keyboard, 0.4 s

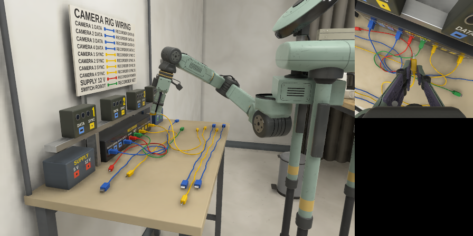R -94 223 1089, -28 96 -3, -10 0 99, 13. Base. Camera 381, 0 23 97, 100 0 0

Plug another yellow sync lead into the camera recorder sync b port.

> a2 f38 w57 e10 x13
